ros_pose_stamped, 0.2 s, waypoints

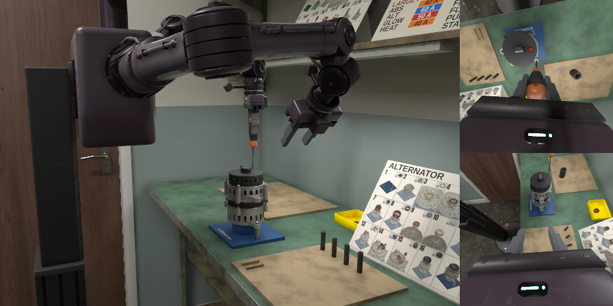R 426 -276 366, 1 71 -71, 100 -1 0, 50. L 513 112 345, 0 0 -100, 25 97 0, 32. Base. Camera -93 -1051 494, 40 90 -17, 91 -41 0
right_pose: {position: {x: 0.4265, y: -0.2759, z: 0.3661}, orientation: {x: -0.655, y: -0.651, z: -0.272, w: 0.269}}
right_gripper: {position: 0.0498}
left_pose: {position: {x: 0.5128, y: 0.1119, z: 0.3454}, orientation: {x: 0.125, y: 0.992, z: -0.001, w: 0.001}}
left_gripper: {position: 0.0321}
base: {forward: 0.0000, left: 0.0000, turn_left: 0.000}

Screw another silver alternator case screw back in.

right_pose: {position: {x: 0.4268, y: -0.2759, z: 0.3657}, orientation: {x: -0.656, y: -0.651, z: -0.272, w: 0.269}}
left_pose: {position: {x: 0.5115, y: 0.1126, z: 0.3429}, orientation: {x: 0.370, y: 0.929, z: 0.002, w: 0.003}}
left_gripper: {position: 0.0232}
base: {forward: -0.0001, left: -0.0002, turn_left: 0.000}
